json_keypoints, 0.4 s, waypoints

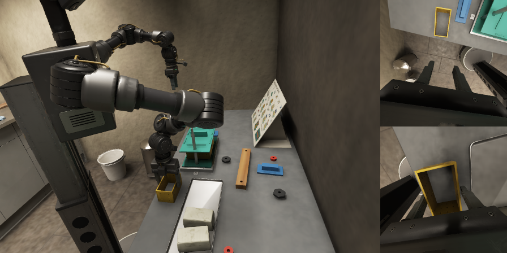R 270 -122 854, 0 0 -100, 83 -56 0, 79. L 508 431 1116, 0 0 -100, -54 -84 0, 46. Base. Camera 173 -882 1486, 26 86 -44, 93 -35 -13
{"right": {"points": [269.7, -121.6, 974.0, 228.5, -94.0, 854.1, 310.6, -149.3, 854.0]}, "left": {"points": [508.0, 430.8, 1236.1, 489.8, 402.8, 1116.2, 525.8, 458.3, 1116.0]}, "base": [0.0, 0.0, 0.000]}

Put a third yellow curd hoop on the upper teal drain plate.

{"right": {"points": [269.7, -121.5, 978.9, 232.8, -96.7, 859.0, 306.3, -146.3, 858.9]}, "left": {"points": [508.1, 430.9, 1236.1, 489.9, 402.8, 1116.2, 525.8, 458.3, 1116.1]}}
